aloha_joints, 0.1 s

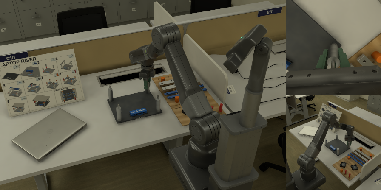R joints -12 55 68 0 57 144, 663 57 61, 0 0 -100, 74 -67 0, 25. Torso joints 454. Base. Camera -843 581 1213, 75 -25 -61, -33 -94 -2
[-0.202, 0.960, 1.182, -0.001, 0.998, 2.507, 0.23, 0.454, 0.000, 0.000, 0.000]

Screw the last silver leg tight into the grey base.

[-0.203, 0.960, 1.181, -0.001, 0.999, 2.063, 0.36, 0.454, 0.000, 0.000, 0.000]
